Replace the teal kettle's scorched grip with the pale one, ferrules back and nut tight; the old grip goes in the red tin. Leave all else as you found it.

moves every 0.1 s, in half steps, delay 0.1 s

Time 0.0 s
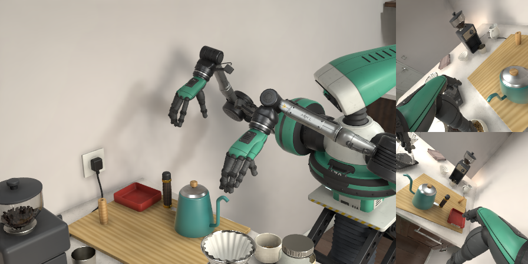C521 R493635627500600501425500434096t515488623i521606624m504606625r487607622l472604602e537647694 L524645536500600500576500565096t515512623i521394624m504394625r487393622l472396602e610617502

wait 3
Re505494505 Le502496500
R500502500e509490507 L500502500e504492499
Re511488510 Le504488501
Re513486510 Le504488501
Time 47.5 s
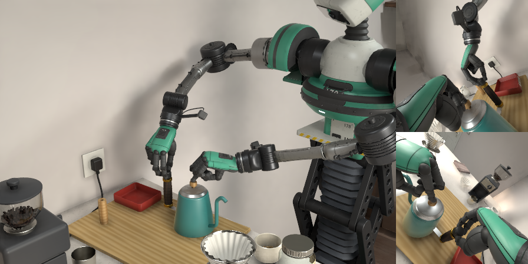C521 R472661581499600501469501405014t516533623i525566625m505557623r490541558l479541553e514595678 L494658563435576505576565493000t521456580i517450625m506456575r490460566l478461560e601605504

R501500494500420498500t500501500i498493499m501506502r499501498 L500514498
R501500494500412498500t500501500i498494499m501506502r499502499
R501500494500398498500t500501500i498495499r500501501l500500501e474540429
R501502496500388498500t500503499i498492498m501501501 Li500500499
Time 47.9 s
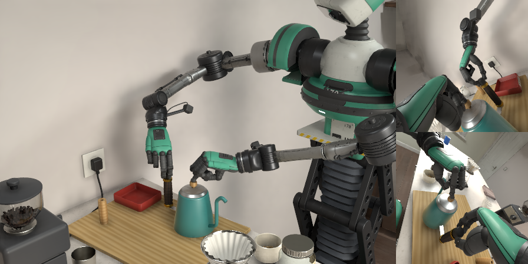C521 R472661580500600501535501406019t515531624i524565626m506563625r490542557l478541551e510603667 L495658563435576505576565493000t521456580i517450625m506456575r490460566l478461560e601605504

R499500496500384500500t501507498m500496498
R499502496500382500500t501508498m500495498r500501499l500501499
R498502498502384500500t501509497i499492497 Li500500499
R498500498502398500500t500505499i500496499m500499500r500500499
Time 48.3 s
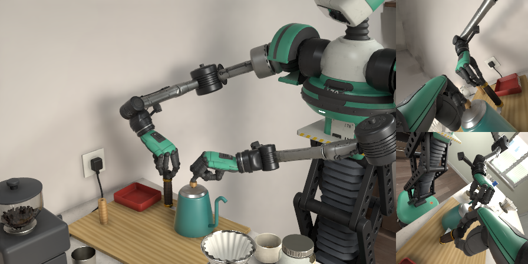C521 R473661579501600499594499467017t516531624i523564626m506561624r490543557l478542551e504608643 L495658563435576505576565493000t521456580i517449625m506456575r490460566l478461560e601605504

R498500500502420500500t499500500i500501500m500501501r500499501l500499501
Rt500499500m500502500
R496500501504514503500t500498500i500502500m500503500
R493502503504560503500t500498500i500502500m500503500e500500551
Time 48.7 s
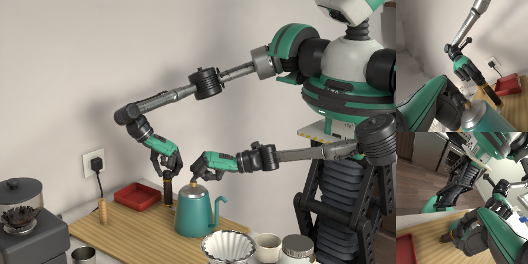C521 R473660579501600500600499495021t516529624i523566626m506563625r490542558l478541552e504607635 L495658563435576505576565493000t521456580i517449625m506456575r490460566l478461560e601605504

R493502503500594500500t500497500i500503500m500503500
R497502504500610500500m500503500
R497500504500616500500
R497500504498618500500m500502500r500500502l501500502
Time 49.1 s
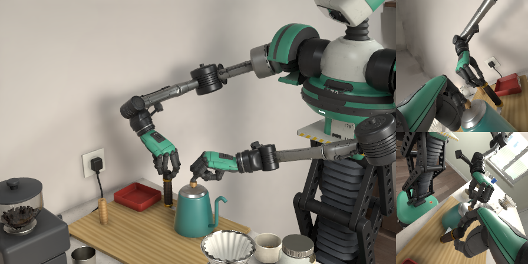C521 R472661580500600502569501428027t516526624i523569626m506567625r490542558l478541552e507607656 L495658563435576505576565493000t521456580i517449625m506456575r490460566l478461560e601605504

R500498502498618500500t500499500r500500503l500500503e530454610
R500498500498608500500r500500504l500500503
R500500500498594502500r500500504l501498505
R502502500498584502500i500499500l501498503
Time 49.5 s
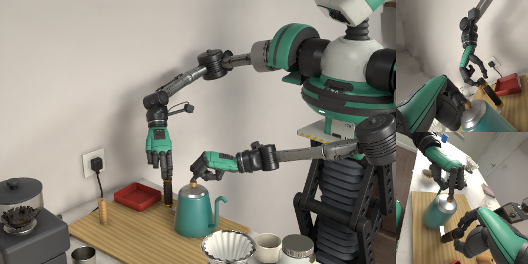C521 R472661580500600502496502400028t515526624i523569626m506568625r490542562l478540556e512598674 L495658563435576505576565493000t521456580i517449625m506456575r490460566l478461560e601605504

R502500498498578500500l501499503
R502500498498576500500r500500502 L498514498
R500500500500576500500
R500502500500584500500r500499501l500500501
